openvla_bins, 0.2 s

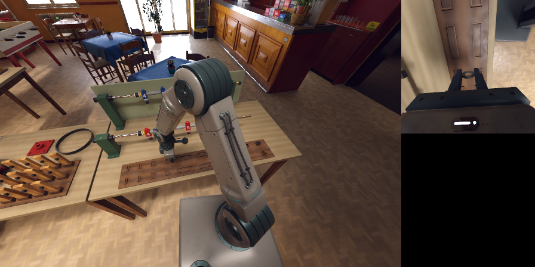R -160 137 747, 0 65 76, 22 74 -63, 28. Base. Camera 765, 0 -65 -76

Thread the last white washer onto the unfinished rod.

164 116 136 128 128 128 0 128 128 128
